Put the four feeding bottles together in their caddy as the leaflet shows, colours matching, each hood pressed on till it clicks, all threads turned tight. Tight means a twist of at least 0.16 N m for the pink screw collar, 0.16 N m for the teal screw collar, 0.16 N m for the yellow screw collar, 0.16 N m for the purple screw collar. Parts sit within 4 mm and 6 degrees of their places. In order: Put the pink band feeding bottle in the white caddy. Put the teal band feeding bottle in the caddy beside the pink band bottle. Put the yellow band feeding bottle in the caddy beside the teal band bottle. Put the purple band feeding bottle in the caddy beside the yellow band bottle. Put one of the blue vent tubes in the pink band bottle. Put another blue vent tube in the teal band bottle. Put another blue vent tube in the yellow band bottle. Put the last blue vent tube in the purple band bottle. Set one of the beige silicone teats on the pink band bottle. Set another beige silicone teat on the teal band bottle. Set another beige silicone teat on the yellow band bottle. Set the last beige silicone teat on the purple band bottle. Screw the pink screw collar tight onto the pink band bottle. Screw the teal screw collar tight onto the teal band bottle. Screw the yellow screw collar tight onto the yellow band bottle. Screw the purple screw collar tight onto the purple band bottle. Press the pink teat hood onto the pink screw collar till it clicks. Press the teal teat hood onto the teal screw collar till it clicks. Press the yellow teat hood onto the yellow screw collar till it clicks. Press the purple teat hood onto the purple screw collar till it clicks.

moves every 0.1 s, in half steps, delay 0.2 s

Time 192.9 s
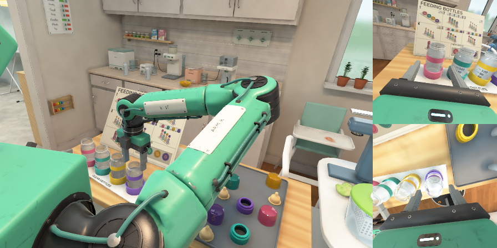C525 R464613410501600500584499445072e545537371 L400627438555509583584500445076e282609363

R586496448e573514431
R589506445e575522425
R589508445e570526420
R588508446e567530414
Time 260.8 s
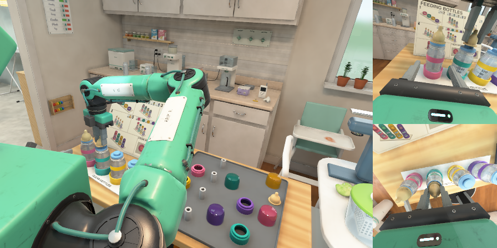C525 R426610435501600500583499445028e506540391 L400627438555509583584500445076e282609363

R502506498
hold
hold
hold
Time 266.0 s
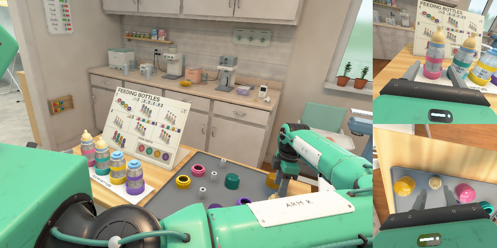C525 R592629404500600500487500401045e585561313 L400627438555509583584501445076e282609363

hold
hold
R497512496
R495528497
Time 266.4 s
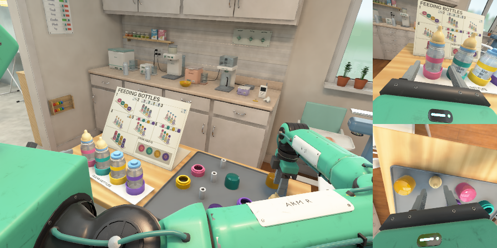C525 R592629405500600500487500401045e585560313 L400627438555509583584501445076e282609363

R498544498
R498550498
R498542498
R498526498
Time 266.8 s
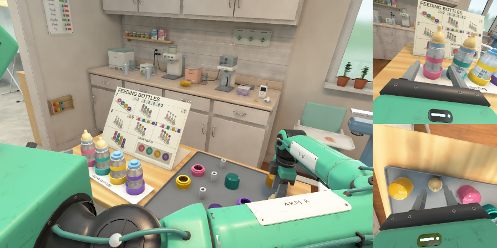C525 R592634405500600500487500401045e585562314 L400627438555509583584501445076e282609363

R500512498
hold
R498498498
hold
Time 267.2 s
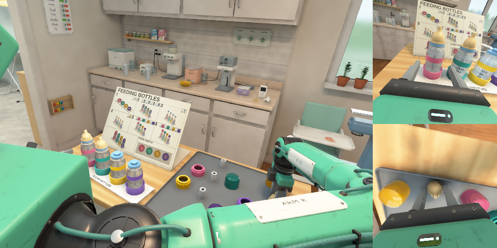C525 R592641405500600500487500401045e585563315 L400627438555509583584501445076e282609363

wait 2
R500498498500500500497
hold
R498498498500500500497
hold
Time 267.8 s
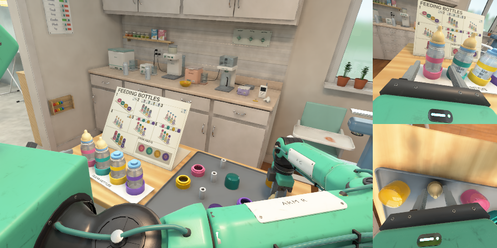C525 R592642405500600500487500401042e585563315 L400627438555509583584501445076e282609363

R498496498500500500497
hold
R498498498500500500497
hold
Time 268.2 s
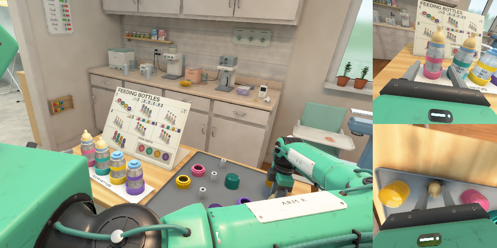C525 R592641405500600499487499401036e585563315 L400627438555509583584501445076e282609363

hold
R500498498500500500497
hold
hold
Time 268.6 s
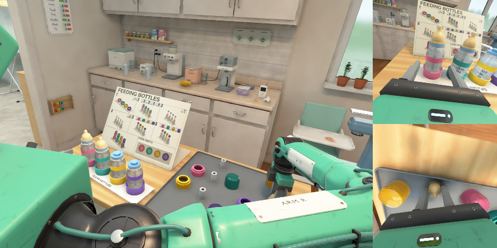C525 R591641405500600499487499401033e585563315 L400627438555509583584501445076e282609363

R498488498502500500497
R496472499
R484452498500496500500
R462436503500492498500
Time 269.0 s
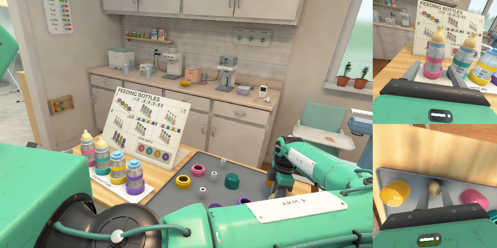C525 R592640405500600500487500401031e585563315 L400627438555509583584501445076e282609363

R432438507500486498497
R406454509500480500500
R392468511500476500500
R388474511500476500500
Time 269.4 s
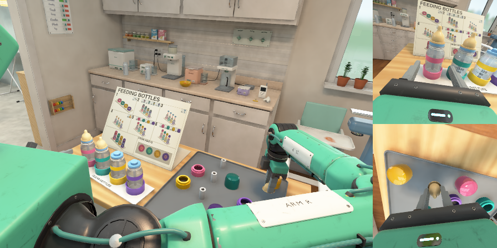C525 R584630406500600500493500400030e585561314 L400626437555509583584501445076e282609363

R388474511498476502500
R388476509498476502500
R388476511500476500500e483474551
R388476511500476500500e479472555
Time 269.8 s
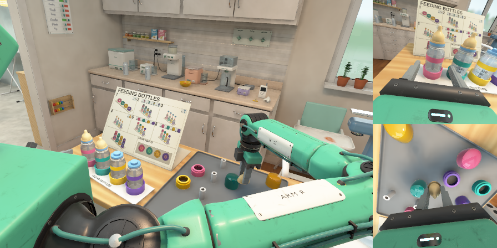C525 R558623409500600499513499401029e583559319 L400627438555509583584501445076e282609363

R388474511500476502500e476472558
R388474509500476502500e472476562
R388474509500476500500e468474565
R390476511500476500500e463472568
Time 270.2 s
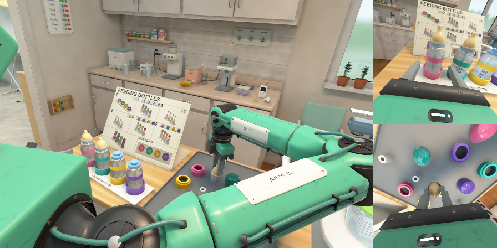C525 R534618412501600500531499405029e579553330 L400627438555509583584501445076e282609363

R390476511500476502500e457476570
R390474511500476502500e453474569
R390474509500476500500e447474572
R390476509500478500500e443476570
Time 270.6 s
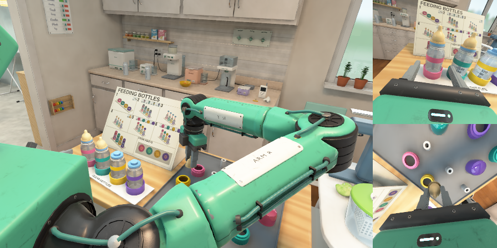C525 R510613415501600500547499412029e572547344 L400627438555509583584500445076e282609363

R390476511500478502500e439478569
R390476511500476502500e432480568
R390476511500476502500e428482566
R390478509500476500500e424484563
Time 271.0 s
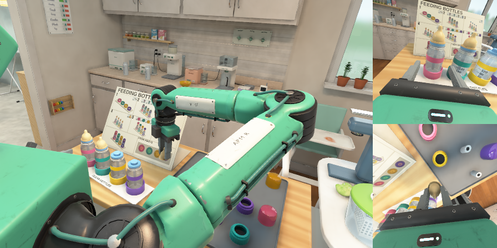C525 R486608418501600500562499422029e559542359 L400627438555509583584500445076e282609363

R390480511500476500500e418486562
R390484509500476502500e415492558
R398490510500478502500e420498551
R414500508500480502500e429502542
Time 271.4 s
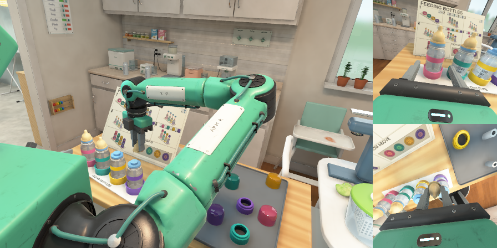C525 R462603421501600499575499434029e543537373 L400627438555509583584500445076e282609363

R438510504502486502500
R468520500502492500500
R488518498
R498510498
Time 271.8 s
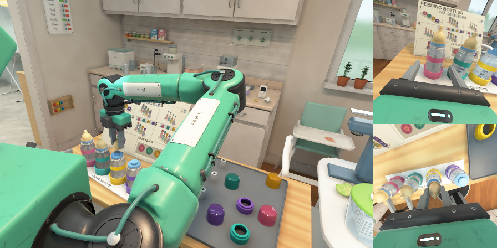C525 R445605423501600500583499444029e528537382 L399627438555509583584500445076e282609363

R502502498500500502500
R502498498
hold
hold
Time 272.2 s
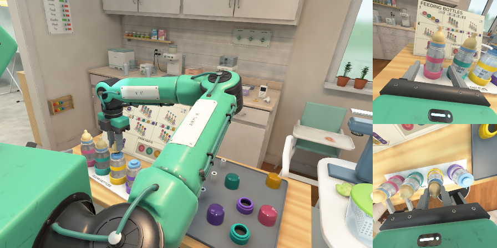C525 R444607423501600500583499445029e526538383 L400627438555509583584500445076e282609363

hold
hold
R506498497
R507500495
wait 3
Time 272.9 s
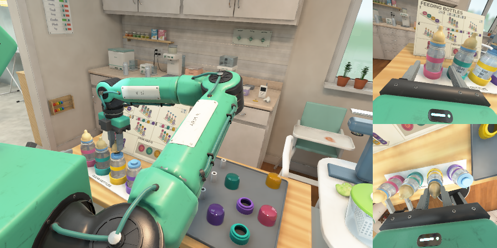C525 R445607423501600500583499445029e527538383 L400627438555509583584500445076e282609363

R499506496
R499512492
R501514492
R501510496
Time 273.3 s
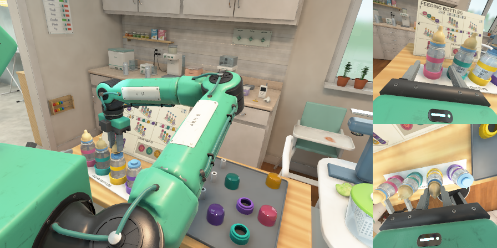C525 R444608423501600500583499445029e527539383 L400627438555509583584500445076e282609363

R502508498
hold
hold
R502504500
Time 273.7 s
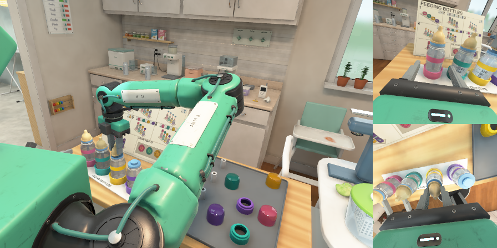C525 R444610422500600500583499445029e527540384 L400627438555509583584500445076e282609363

hold
hold
R502508498500500500505
R502512498
R502510498
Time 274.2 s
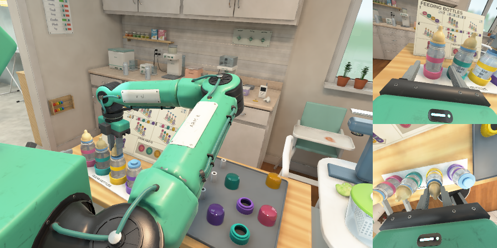C525 R444610422500600500583499445030e527540384 L400627438555509583584500445076e282609363

hold
R502502498
hold
hold
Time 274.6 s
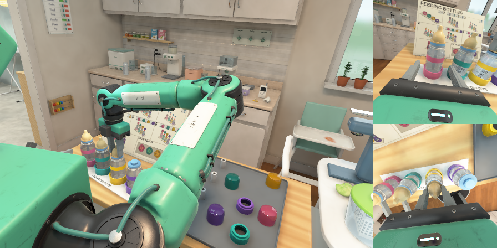C525 R444612422501600500583499445034e527541384 L400627438555509583584500445076e282609363

R502498498500500500511
hold
hold
hold
R502494498
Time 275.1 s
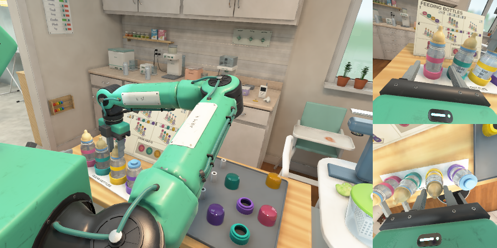C525 R444612422501600499583499445045e527541384 L400627438555509583584500445076e282609363

R502480498
R504462497
R511436492
R522420483
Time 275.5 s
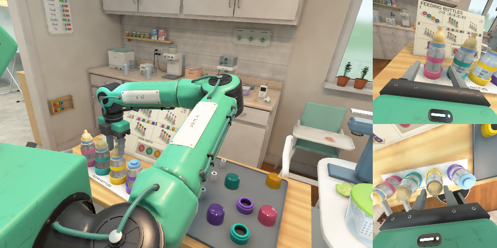C525 R444609422501600499583499445045e527540384 L400627438555509583584500445076e282609363

R548438467e544470464
R574472452500498500500e568484452
R589502443e584502446
R593518441500498500500
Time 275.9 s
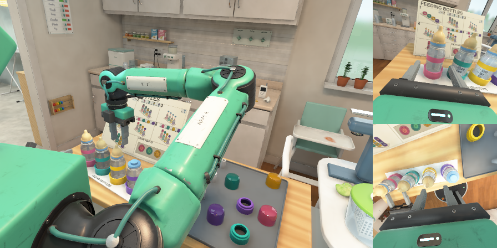C525 R451596418501600500584499445045e532534378 L399627438555509583584500445076e282609363

R593524441
R593524441
R593524439e581526426
R593524439500498500500e576526419
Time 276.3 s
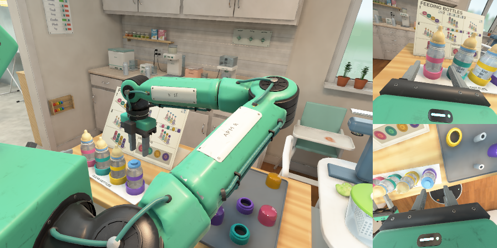C525 R471600405500600500584500446045e551536366 L400627438555509583584500445076e282609363

R593522439e573530411
R593524439498498498500
R593524441498498498500
R593522441
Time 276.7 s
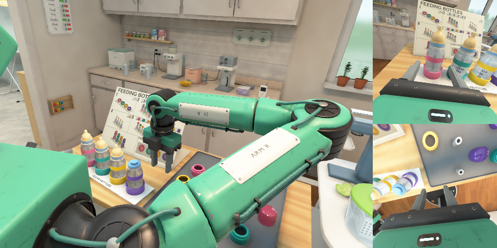C525 R491606392500600500585500447045e568542347 L400627438555509583584500445076e282609363

R593522441500498500500
R591524441
R591524441500498498500
R591522441
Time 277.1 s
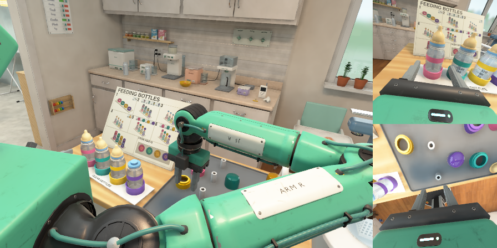C525 R511611380499600500586501448045e581553324 L400627438555509583584500445076e282609363

R593522441
R593522441
R591522441500498498500
R591524441e480558386
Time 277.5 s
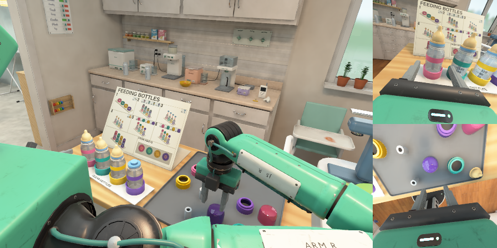C525 R531617367499600500586501449045e586567296 L400627438555509583584500445076e282609363

R593524441e473558393
R589522443e469550403
R578524451500498498500e469540423
R563526461e474528441
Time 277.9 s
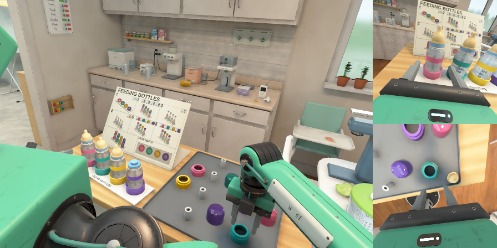C525 R548621355499600500587501450045e582579270 L400627438555509583584501445076e282609363

R543524474e481516466
R524518485
R509510493
hold
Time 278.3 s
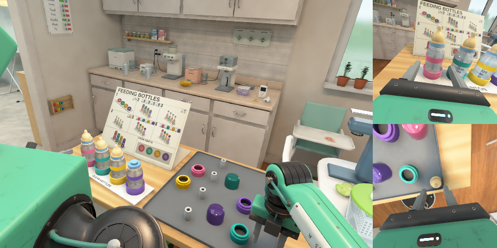C525 R562628346499600500587501451045e576586256 L400626438555509583584501445076e282609363

hold
hold
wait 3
R496498501
hold
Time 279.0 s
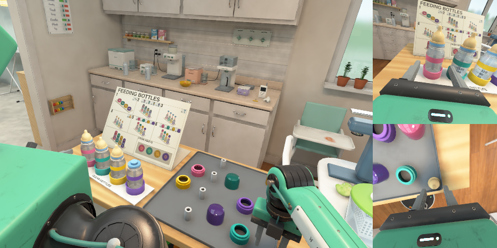C525 R563629346500600500587500451045e575587255 L400627438555509583584501445076e282609363

hold
hold
R495490497500496500493
R494484497500494500500
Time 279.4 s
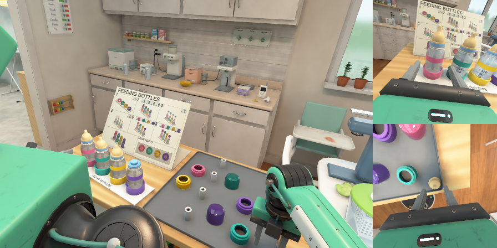C525 R562629346500600500587500451045e576586255 L400627438555509583584501445076e282609363

R495494497
R497508496500498500500
R498510498500498500500
hold
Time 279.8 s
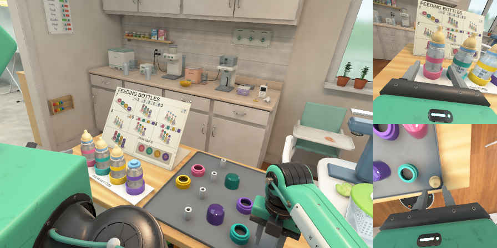C525 R562628346500600500588500453038e576586255 L400627438555509583584501445076e282609363

hold
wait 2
R500512498
R500528498
R499544496e497502496
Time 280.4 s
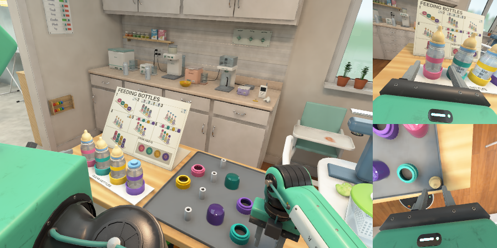C525 R562629346500600500589500454038e576586255 L400627438555509583584501445076e282609363

R499552496500500498500e498504500
R500542498
R498526498500500500500
R498512498
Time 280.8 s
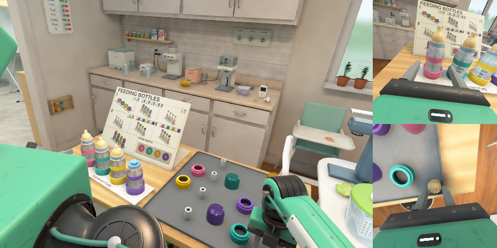C525 R562638346500600500589500454038e575586254 L400627438555509583584501445076e282609363

hold
hold
hold
hold
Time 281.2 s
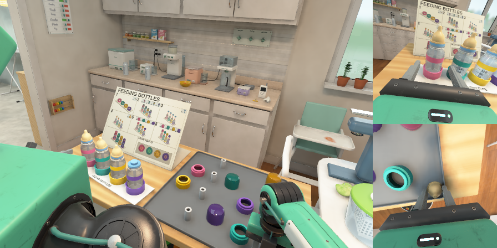C525 R562641346501600499589499454038e575586254 L400627438555509583584500445076e282609363

R498502498500500500497
hold
R498502500500500502497
hold
hold
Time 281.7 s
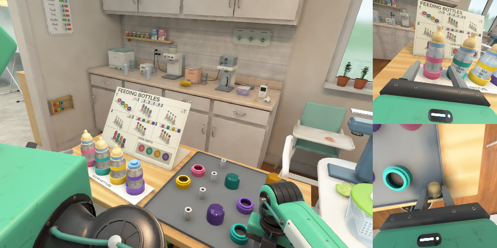C525 R562641346501600499589498454035e576586255 L400627437555509583584501445076e282609363

R498502500502500502497
hold
R496502501
R496492501
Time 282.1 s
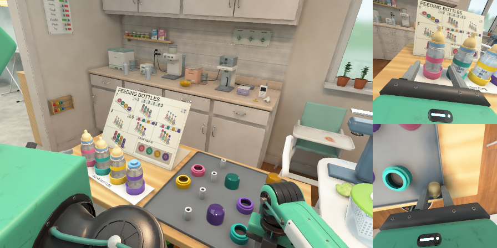C525 R562641346501600499589499454033e576586255 L400627437555509583584501445076e282609363

R496476501502500502497
R488454504
R475432511500500500500e512500527
R455430526
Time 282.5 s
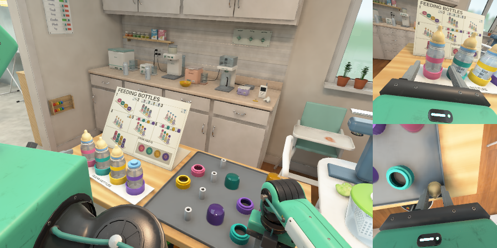C525 R562638346500600499589499454031e576586255 L400627438555509583584501445076e282609363

R431448544500502500497
R414464552
R407472555500502500500
R407474555500502502500
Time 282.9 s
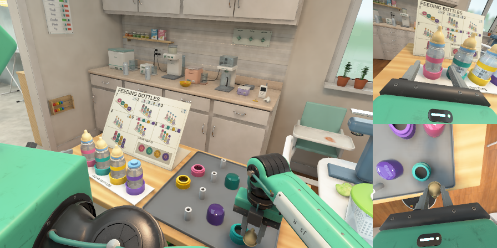C525 R550626353501600499588499453030e580582264 L400627438555509583584501445076e282609363

R407474555500504502500
R407474557
R407474557500502502497e496436632
R407476557500502502500e485434629
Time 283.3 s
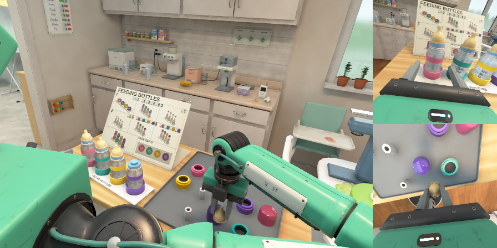C525 R531620366501600499587499451029e586570289 L400627438555509583584501445076e282609363

R409474557e475438627
R407474555502504502500e464444624
R407474555e456448619
R409474557500502502500e447452614
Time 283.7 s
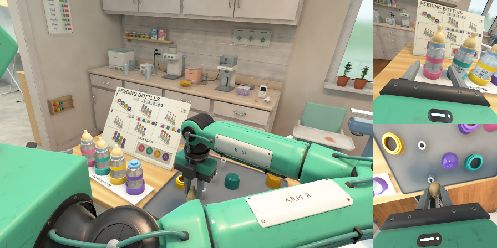C525 R512615379501600499586499450029e583556317 L400626438555509583584501445076e282609363

R409474559500502502500e438456609
R409474557e433460602
R409474557502504500500e430464594
R411474555e425474589
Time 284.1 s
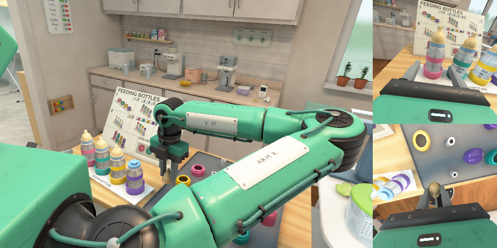C525 R492609392501600499585499448028e572545342 L400627438555509583584500445076e282609363

R411476555500502502500e422476581
R416482552500502502500
R429494544
R450508531502502502500
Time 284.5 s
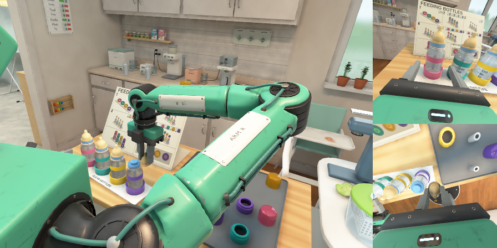C525 R473604404501600499584499446028e556538361 L400627438555509583584500445076e282609363

R474516516
R491516505 L502496498500500500500
hold
L502498498
